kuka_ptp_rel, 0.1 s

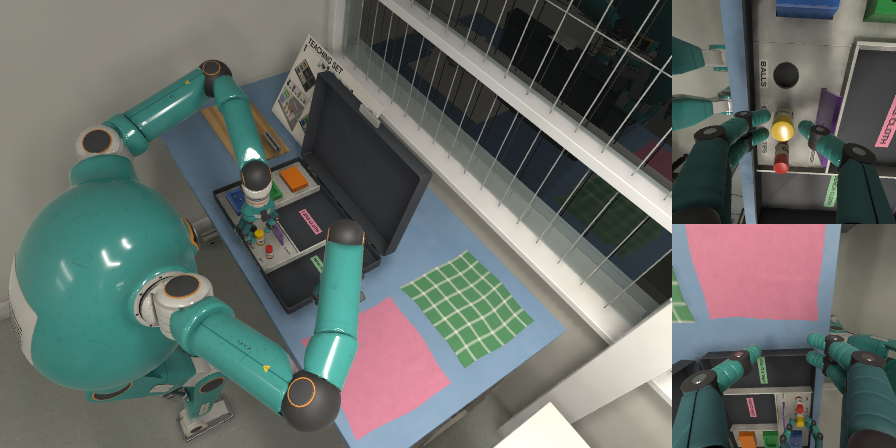R joints 104 103 -63 127 110 -92 -129, 385 -319 176, 1 0 -100, -100 0 -1, 50, tips 0 -34 145, 12 33 147, -12 33 147. L joints 122 42 -89 120 -83 76 102, 354 7 60, -2 2 -100, 100 -1 -2, 32, tips 0 25 145, 12 -23 146, -12 -25 147. Torso joints 399. Base. Camera 42 -706 1129, 38 47 -80, 83 -55 7

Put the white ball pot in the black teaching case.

R: PTP_REL {A1 0.00, A2 0.02, A3 0.00, A4 0.05, A5 0.01, A6 0.01, A7 0.03}
R: GRIP(50.1)
L: PTP_REL {A1 0.30, A2 0.20, A3 0.38, A4 0.09, A5 0.50, A6 0.30, A7 -0.07}
L: GRIP(32.3)
